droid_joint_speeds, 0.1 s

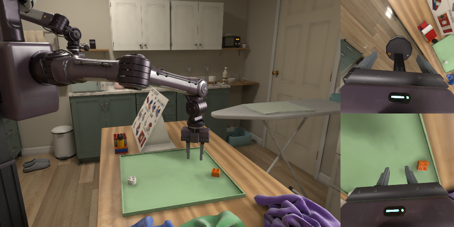R joints 100 88 -116 76 -74 4 -120, 363 -612 74, 0 0 -100, 31 -95 -1, 42. L joints 163 19 -128 119 -49 55 -173, 370 66 370, 0 0 -100, 0 -100 0, 110. Torso joints 740. Base. Camera -440 -956 497, 84 48 -27, 49 -87 -1

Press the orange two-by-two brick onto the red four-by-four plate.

[-0.04, -0.54, -0.50, -1.15, 0.29, 0.63, -0.27, 0.62, -0.02, 0.01, 0.00, 0.02, 0.01, -0.03, 0.01, 0.00, 0.010, 0.000, 0.000, 0.00]
